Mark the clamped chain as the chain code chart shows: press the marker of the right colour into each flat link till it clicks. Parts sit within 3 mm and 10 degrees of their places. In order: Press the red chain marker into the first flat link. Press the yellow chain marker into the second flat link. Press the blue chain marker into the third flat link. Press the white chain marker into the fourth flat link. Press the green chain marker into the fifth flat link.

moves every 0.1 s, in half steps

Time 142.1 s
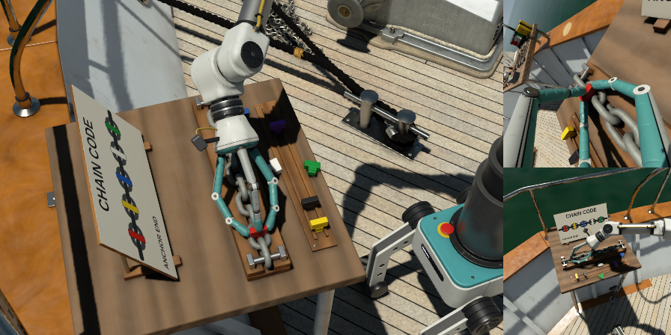C552 R501760418524557422482582554019t500491695i519504698m481504698e526687550

R500532510m537492485
R500540510
R499542511
R499540508t500516494i468492487m532492487
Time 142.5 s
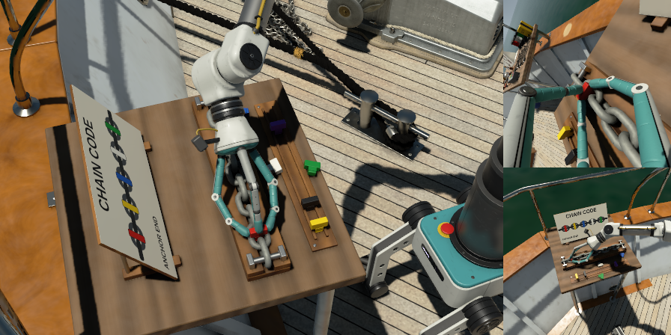C552 R501762419524556421481583553023t500485696i519499697m480499697e526689551

hold
hold
hold
hold
R504518502t500510497i484497495m516497495
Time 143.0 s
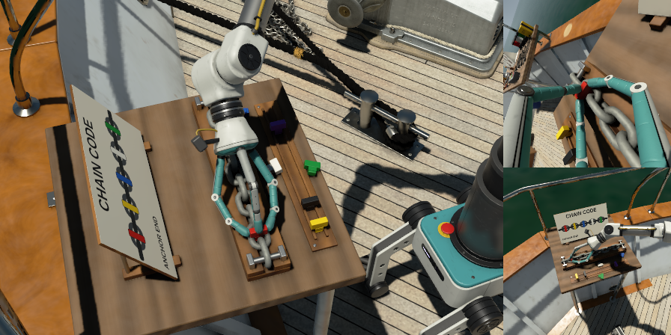C552 R501762419524556420481583552025t500483695i519496697m480496697e526691551

R504506499t500501500i500501500m500501500
R505494493t500499500i501501500m499501500
R507482489i501503500m499502500e497472490
R509476488t500499500i501502500m499502500e497474490
